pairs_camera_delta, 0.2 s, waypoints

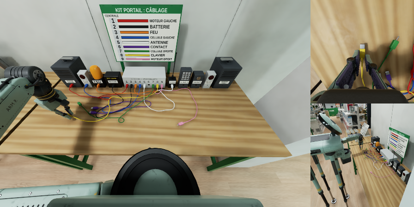R -468 56 554, -8 62 78, 30 -73 61, 14. Base. Head 0 50. Camera 504, 0 -64 -77

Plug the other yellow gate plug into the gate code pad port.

position x=+20 y=-33 z=-24 rotation rx=+0.0 ry=-0.4 rz=-0.5 grip=-13 | base forward=-1 left=+0 turn_left=+0.0 | head pan=-0.3 tilt=-0.2
